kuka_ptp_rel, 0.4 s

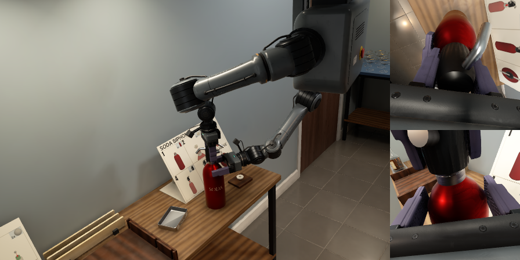R joints 16 4 -81 60 32 13 -150, 422 175 979, 69 72 -8, 72 -69 0, 87. L joints 73 36 -100 101 -72 -17 22, 421 173 1040, 0 0 -100, 76 -65 0, 47. Torso joints 667. Base. Camera -288 1211 1768, 54 -72 -43, -82 -56 -11

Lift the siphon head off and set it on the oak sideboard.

R: PTP_REL {A1 0.06, A2 -0.11, A3 0.04, A4 -0.17, A5 -0.04, A6 0.05, A7 0.05}
R: GRIP(94.0)
L: PTP_REL {A1 0.18, A2 0.13, A3 0.08, A4 0.12, A5 -0.17, A6 0.14, A7 0.02}
L: GRIP(37.5)
